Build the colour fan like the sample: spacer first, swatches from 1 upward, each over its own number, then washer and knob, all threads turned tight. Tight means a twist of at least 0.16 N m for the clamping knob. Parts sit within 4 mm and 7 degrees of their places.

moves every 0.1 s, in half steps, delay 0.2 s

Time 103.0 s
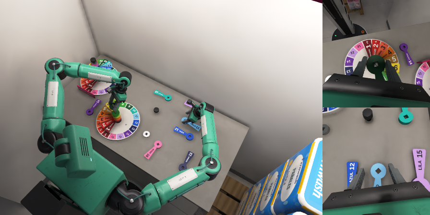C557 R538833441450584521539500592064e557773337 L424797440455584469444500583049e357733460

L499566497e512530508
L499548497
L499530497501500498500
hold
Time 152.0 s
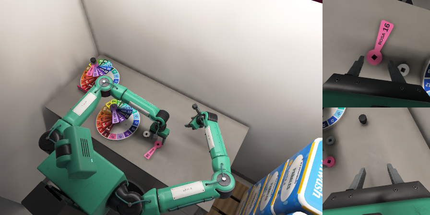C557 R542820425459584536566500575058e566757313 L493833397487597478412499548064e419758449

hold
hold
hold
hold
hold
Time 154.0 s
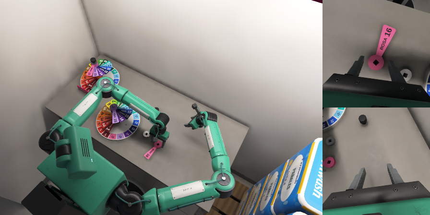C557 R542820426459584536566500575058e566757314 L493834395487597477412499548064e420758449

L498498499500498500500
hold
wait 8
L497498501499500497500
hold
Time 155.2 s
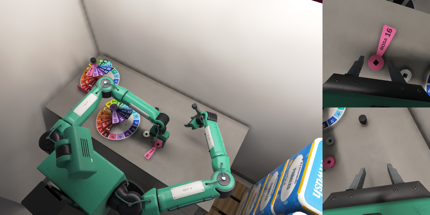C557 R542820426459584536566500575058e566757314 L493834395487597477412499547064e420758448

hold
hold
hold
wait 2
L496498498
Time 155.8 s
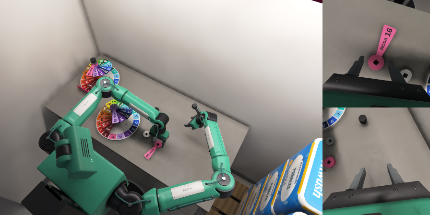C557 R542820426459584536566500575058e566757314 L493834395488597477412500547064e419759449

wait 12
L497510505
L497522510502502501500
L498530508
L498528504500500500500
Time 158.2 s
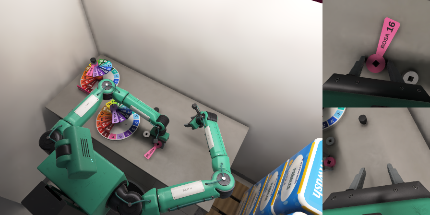C557 R542820426459584536566500575058e566757314 L493842396487597477412500548059e420763448

hold
hold
L498498499500500500504
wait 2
L497496501
L495484502
R496498500 L491466504
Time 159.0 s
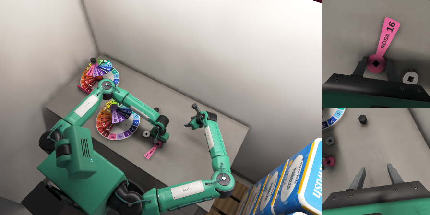C557 R542820426459584536566500575058e566757314 L493842396488597478412500548048e420763449

R483500498 L479438512500496500500
R465502494501498498500 L462416523500492500500e454446524
R434506489501492498500 L443402534500488500500
R407510485500484500500 L430400541497482501500
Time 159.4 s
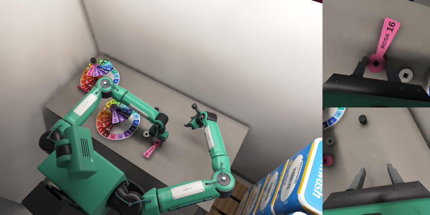C557 R540821426459584536566500575058e566757314 L490833398488597478411500546048e414756452

R387512484500472500500 L422406548497478501500
R383510484498464499500e490502538 L418414553499476502500
R381512483498460499500e487504549 L412420554499476502500
R380512480500460500500e484508550 L410424555499476502500
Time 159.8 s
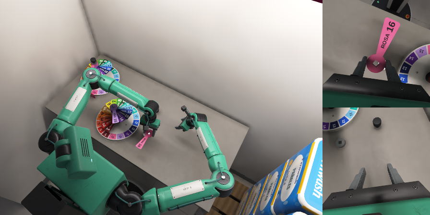C557 R524822423455584532557500582058e565757316 L478815406491597476407500536048e400747457

R378514479500460500500e481512555 L406432558500474500500e378472511
R382516481500462500500e478514561 L401438560500474500500e376476502
R392516484500466500500 L400440562500476500500e374478497
R401524484500472500500 L398452561499476502500e377494490
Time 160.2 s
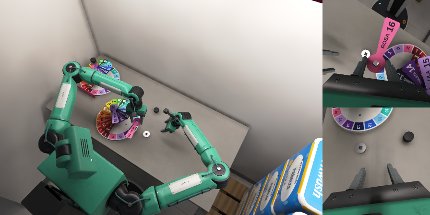C557 R496826419448584515528500596058e561758329 L458798419496597474401501516048e368738461

R420522486500480500500 L405460560499480502500e386502486
R437524488500488500500 L412470554501484503500e402506482
R459518493 L426482546501490503500
R477514493 L440492535
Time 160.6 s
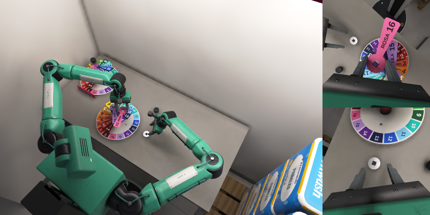C557 R477830416446584506510500599058e557761338 L437789431501596473400501500048e343737458

R491506496 L459502524
R497502496 L478506513
L491504504
L498500499500498500500
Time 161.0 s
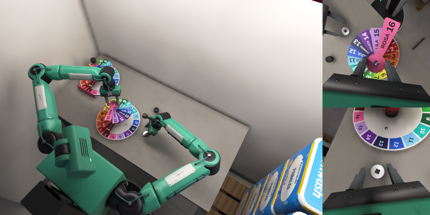C557 R472833415446584505509500600058e556762340 L426788439501596473400500497048e333740456

hold
hold
hold
R501498498
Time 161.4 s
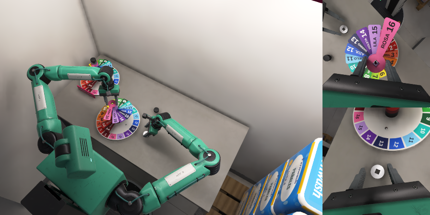C557 R472833415446584505509500600058e556762340 L425789439501596473400500496048e332740456

R504498497 L503498495
hold
hold
hold
R497512496500494500500 L499502502
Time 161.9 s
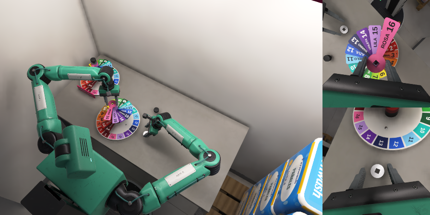C557 R473833415446584505509500600058e556762340 L426789439501596473400500496048e333740456

R497524496500490500500 L498508508500502500500
R497534496500490500500 L499514506
R498534499500494500500 L499516502
R499528497 L499516497
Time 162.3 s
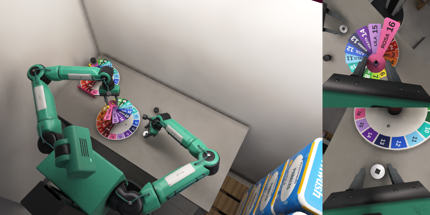C557 R472838415446584502504500600058e555765341 L426790440501596473400500497048e333741456

R499518497500498500496 L500516496
R499508497 L500516496
R499504497500500500482 L499518497
R501500498 L499518497
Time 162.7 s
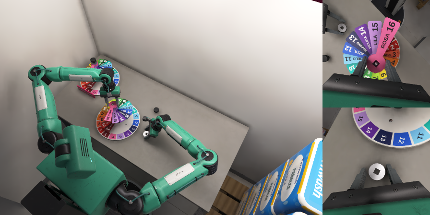C557 R472842415446584501502500600054e554768342 L426794440501596473400500497048e332743456

L499518497
L501510498
R501500498502500501493 L502502496502500501516
R501500498502500501504
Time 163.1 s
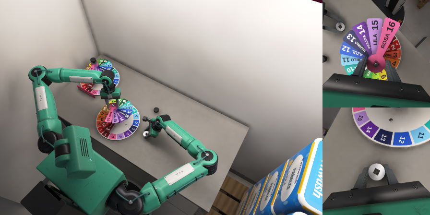C557 R472842415446584501502500600043e554768342 L425798440501596473400500497048e332745457

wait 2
R499498497
R499484497
R498466499 L500496500
R493432501 L497488510e503492499
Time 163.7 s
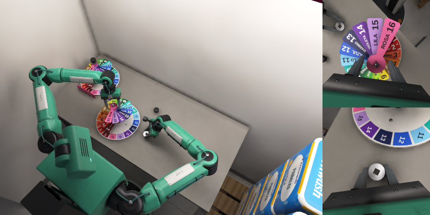C557 R472842415445584501502500600042e555768342 L426798440500596474400500497064e333744457

R486404502 L496476525e499486497
R476382508500496500500e489438517 L489462553500494500500
R466374514e480434526 L480452580500486500500
R455372522500496500500 L469450597500474500500
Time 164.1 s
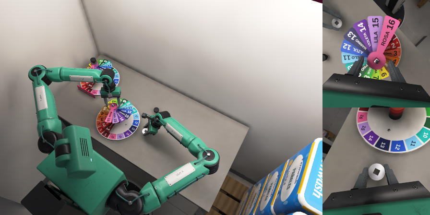C557 R471827416445584502502500600043e554758342 L425795444500596474400500497064e332742456

R446380527500496500500 L461456599500464500477
R432388533499494502500 L459460600500458500500e474494489
R418402539499494502500 L456466601502456501500
R404422548 L454468600502454501500
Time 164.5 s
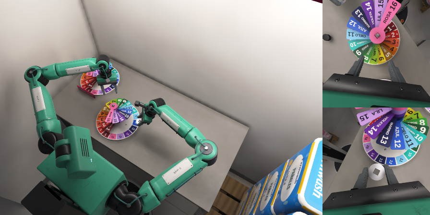C557 R461801422446584500499500600043e547745351 L419785464506596474403500476044e326742453

R397446554500496500500 L455468598502456501500
R397470554e412486577 L457468595502458501500
R404488548501498503500e417496568 L461470586502464501500
R422504539501498503500e431504553 L469474572502474501500
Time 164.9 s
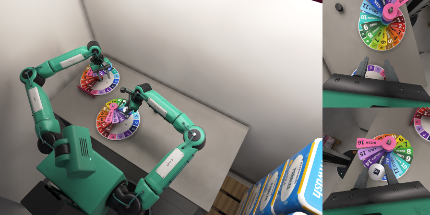C557 R441787432446584496495501600043e531739366 L409779486514596477415500447041e323742452

R441510529e444510541 L476476557502484501500
R462512519 L485482539
R478510509 L490486524
R492504503 L497492510
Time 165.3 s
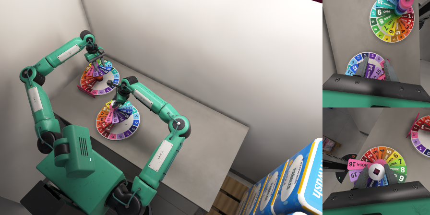C557 R425788441445583496494501600043e519740375 L403774501518596480426500433041e325741453

hold
hold
hold
R500502496
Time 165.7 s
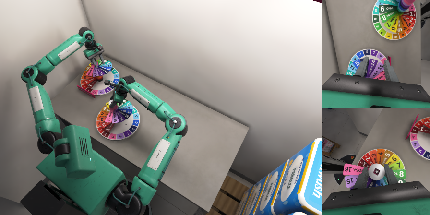C557 R423789442445583496494501600043e518740376 L402773504517596480425500433041e326740453

R500508496
R500514496
R500516496
R500516496
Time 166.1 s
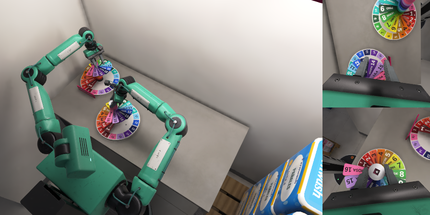C557 R423790442445583496494501600043e518741376 L402773504517597480425500433041e326740453

R502516496
R502516496
R502514496
hold
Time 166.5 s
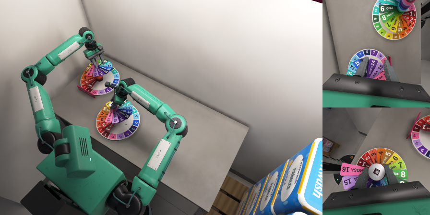C557 R423794441445583496494501600043e518742376 L402773504517597480425500433041e326740453

R501500498500500500515
hold
hold
R500498496
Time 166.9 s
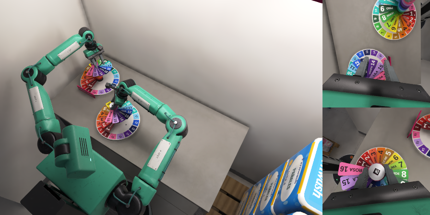C557 R423796441445583496494501600050e519744376 L402773504517597480425500433041e326740453

L500496496
hold
hold
hold
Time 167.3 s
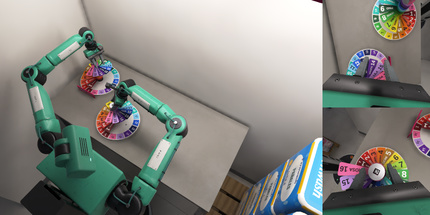C557 R423796441445583496494501600058e519744376 L402773504517597480425500433041e326740453

R514488498
R530480499
R557482506502498496500
R581492512501492494500
R598516518503482486500
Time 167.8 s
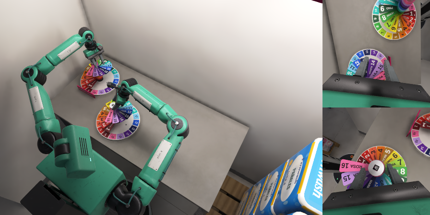C557 R429793442445584496494501600058e521743374 L402773504517597480425500433041e326740453

R605538523503472477494
R599552525506464470500
R593558524509462469500e479504514
R593562524512462468500
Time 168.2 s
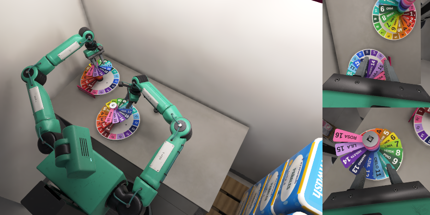C557 R450800447459591490476500597052e523745374 L402773504517597480425500433041e325740453

R593562524513462469500
R590566525515460470500
R588568526516462472500
R582564523517466475500
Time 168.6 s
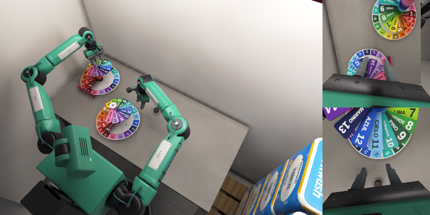C557 R469814453483598490449500586052e521747375 L402773504517597480425500433041e325740453

R577558521517472479500
R565550517512480486500
R554542513506488492500
R537530507504494496500
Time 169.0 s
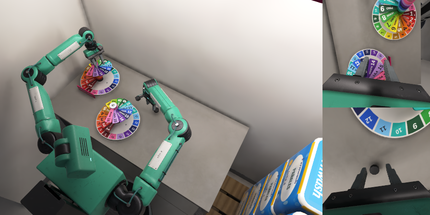C557 R483826458497600498433500575052e522750375 L402773504517597480425500433041e325740453

R523518503
hold
R504500497
hold
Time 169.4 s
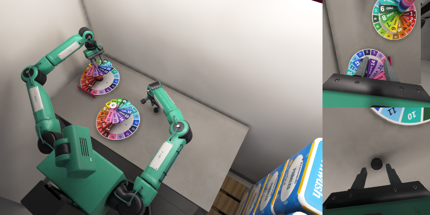C557 R490832460500600500430500572052e524754374 L402773504517597480425500433041e325740453

R501498498
R501500498
R498512499499500502500
R498526499
R500536500
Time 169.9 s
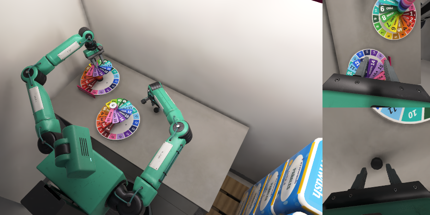C557 R490833460500600500431500572052e524755375 L402773504517597480425500433041e325740453

R503538499
R501532498
R499518497500500500500
R499508497
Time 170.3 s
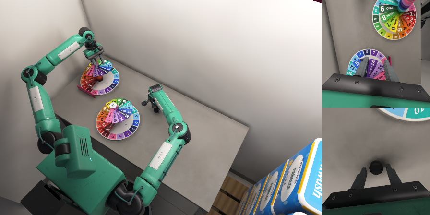C557 R491840460499600500431500572052e523758375 L402773504517597480425500433041e325740453

hold
hold
R500496496500500500496
hold
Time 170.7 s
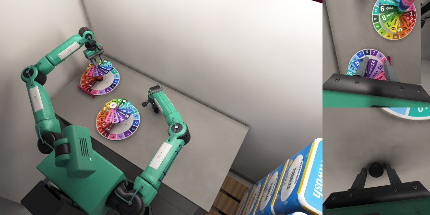C557 R490842460499600499431500572052e522760376 L402773504517597480425500433041e325740453

R499498497
R501500498500500500482
hold
hold
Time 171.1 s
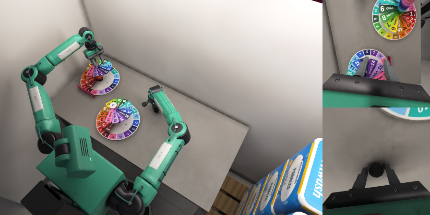C557 R490842460499600499431500572037e522760376 L402773504517597480425500433041e325740453

hold
R499496497
R497484496500500500504e495490502
R494468495e495478502
R484440492502496501500 Le504496500
R468420488500490500500
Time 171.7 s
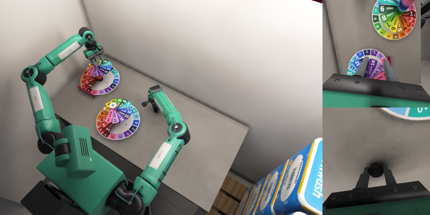C557 R490840460499600499431500572037e522757376 L402773504517597480425500433041e325740453

R454400486500480500500
R438404480500472500500
R431406481500466500500
R425412480499464502500
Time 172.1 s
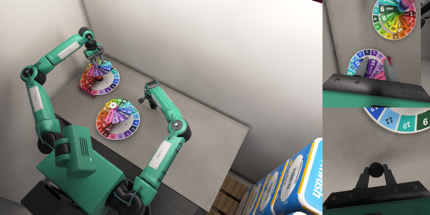C557 R484826459499600499425500567037e522749375 L402773503517597480425500433041e325739453

R421418478499464502500
R420424478500464500500
R414428475500464500500
R410432475500464500500
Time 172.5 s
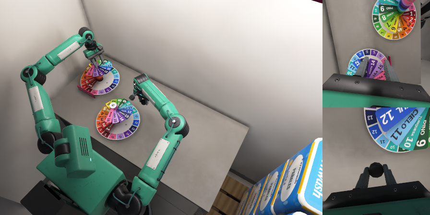C557 R469808455499600499411499546037e518740376 L402773504517597480425500433041e325739453

R405440475500464500500
R403446474500464500500
R408456474500470500500
R411466476499478502500
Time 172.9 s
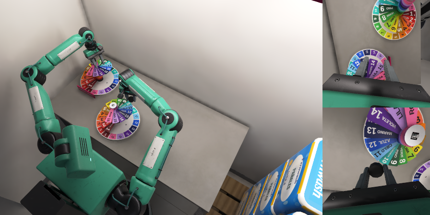C557 R450794451499600499402499521037e509733378 L402773504517597480425500433041e325739453

R424482478499486502500
R439494483500492500500
R459502488
R475504492
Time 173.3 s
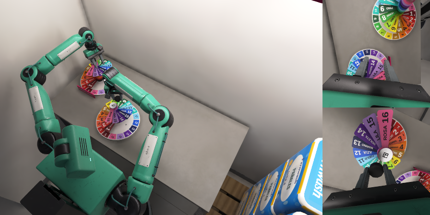C557 R430787446499600499400499503037e498729382 L402773504517597480425500433041e326739453

R490502493
R498500495
hold
hold
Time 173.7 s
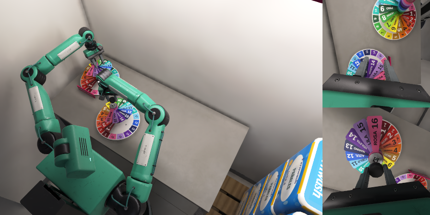C557 R426787445499600499400499502037e496730383 L402773504517597480425500433041e326739453

R499498488
R498498481e501494498
R498500481
R499502488
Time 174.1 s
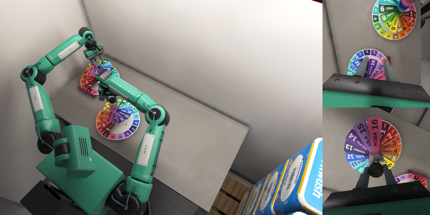C557 R425788443499600499400499502037e496729382 L402773504517597480425500433041e326739453

R499506493
R500510496
R502510496
R502508496
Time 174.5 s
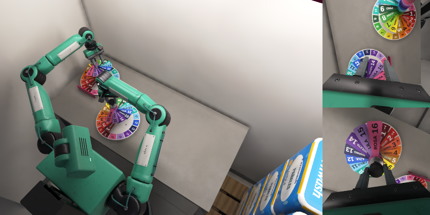C557 R425789442499600499400499502037e497729382 L402773504517597480425500433041e326739453

R502506496
R500506496500498500500
hold
hold
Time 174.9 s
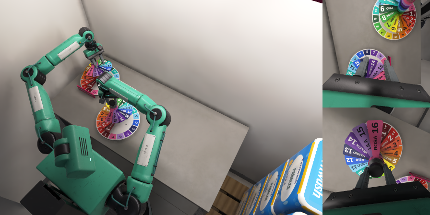C557 R425791442499600499400499502037e497730382 L402773504517597480425500433041e326739453

R502500496500526500500
R501498498500554500500
R501498498500584500500
R499498497500602500500e487476496
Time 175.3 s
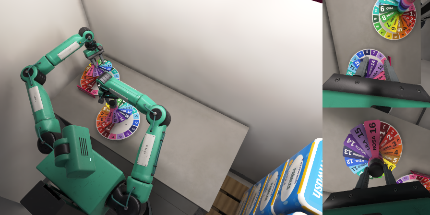C557 R425791442499600499402499520037e497729382 L402773504517597480425500433041e326739453

R499498497500612500500
R499498497501614498500
R499498497501616498500
R498498499500614500500e479470492
